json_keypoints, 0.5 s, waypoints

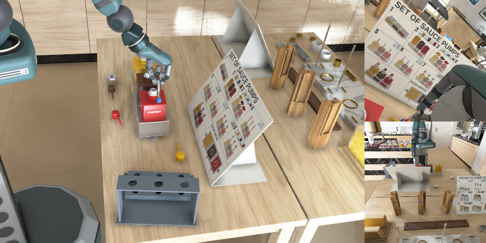R 477 -253 1054, 0 -1 -100, 84 -54 0, 0, tips 15 35 124, 16 55 125, 6 45 65. Base. Camera 24 -1144 1723, 41 65 -64, 88 -48 7
{"arm": {"points": [477.2, -252.6, 1173.5, 468.6, -247.8, 1053.5, 485.4, -258.6, 1053.5], "thumb": [15.4, 35.2, 124.1], "index": [16.1, 55.2, 125.4], "middle": [6.4, 44.6, 64.7]}, "base": [0.0, 0.0, 0.000]}

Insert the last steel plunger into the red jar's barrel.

{"arm": {"points": [492.2, -182.3, 1182.0, 482.9, -178.2, 1062.0, 501.2, -186.7, 1062.0], "thumb": [16.2, 41.3, 122.4], "index": [17.1, 48.9, 123.3], "middle": [6.4, 44.6, 64.5]}}
